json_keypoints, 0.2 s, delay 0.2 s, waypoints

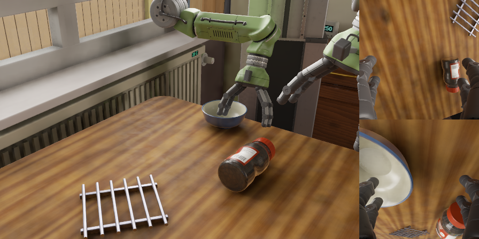R 203 -97 826, 36 -13 -92, 35 94 0, 124, tips 18 -70 147, 18 70 147, -18 70 147, -18 -70 146. L 629 57 1038, 6 -30 -95, -57 -79 22, 126, tips 18 74 147, 18 -74 147, -18 -74 147, -18 74 147. Camera 1253 -44 1319, -88 -21 -44, -23 97 0
{"right": {"points": [160.0, -81.4, 937.1, 178.3, -164.8, 826.2, 228.6, -29.7, 826.6], "thumb": [18.4, -69.9, 146.8], "index": [18.4, 70.2, 146.6], "middle": [-18.4, 70.5, 146.7], "ring": [-18.4, -70.4, 146.3]}, "left": {"points": [622.0, 92.9, 1152.1, 587.2, -1.0, 1053.5, 670.6, 114.9, 1022.1], "thumb": [18.4, 74.0, 146.6], "index": [18.4, -74.1, 146.5], "middle": [-18.4, -74.1, 146.5], "ring": [-18.4, 74.1, 146.5]}}

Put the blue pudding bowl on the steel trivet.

{"right": {"points": [132.9, -96.7, 986.9, 150.5, -182.1, 876.7, 202.6, -45.6, 876.2], "thumb": [18.4, -86.8, 139.4], "index": [18.4, 85.0, 139.9], "middle": [-18.4, 84.9, 140.1], "ring": [-18.4, -84.8, 139.6]}, "left": {"points": [621.9, 92.8, 1151.7, 587.2, -1.2, 1053.2, 670.5, 114.6, 1021.7]}}
